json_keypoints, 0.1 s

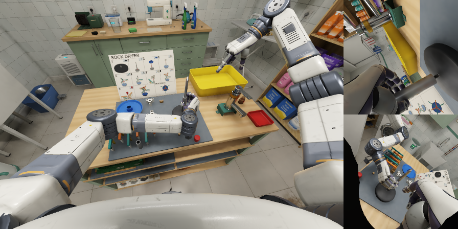R 616 -292 313, 0 0 -100, -16 99 0, 72, tips 15 -12 123, 15 106 124, 6 44 74, -10 40 67, -21 39 60. L 589 -95 134, 87 41 -28, -41 91 6, 19, tips 16 -30 124, 21 -65 125, 4 -64 125, -13 -63 122, -28 -60 109. Camera 126 -3 596, 63 -2 -78, -4 -100 0
{"right": {"points": [616.4, -292.0, 433.1, 623.7, -337.2, 313.0, 608.8, -246.4, 313.2], "thumb": [15.2, -12.3, 123.0], "index": [15.5, 105.5, 123.8], "middle": [6.1, 43.7, 74.3], "ring": [-9.6, 39.7, 66.9], "little": [-21.0, 39.1, 59.9]}, "left": {"points": [485.6, -144.3, 167.5, 581.3, -77.0, 134.8, 597.5, -112.3, 132.4], "thumb": [15.5, -30.4, 124.1], "index": [20.5, -64.9, 125.3], "middle": [3.5, -63.7, 125.3], "ring": [-12.6, -62.9, 121.6], "little": [-27.7, -60.3, 109.5]}}

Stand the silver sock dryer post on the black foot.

{"right": {"points": [616.1, -291.9, 433.3, 623.5, -337.0, 313.3, 608.6, -246.4, 313.4], "thumb": [14.9, -12.0, 123.1], "index": [15.4, 105.7, 123.9], "middle": [6.4, 43.3, 74.7], "ring": [-9.8, 39.7, 67.1], "little": [-20.8, 39.2, 59.9]}, "left": {"points": [485.6, -144.4, 162.7, 584.4, -83.6, 129.4, 594.4, -105.7, 127.8], "thumb": [13.2, -50.5, 117.1], "index": [20.2, -52.9, 121.3], "middle": [4.0, -56.5, 122.5], "ring": [-11.9, -59.3, 120.2]}}
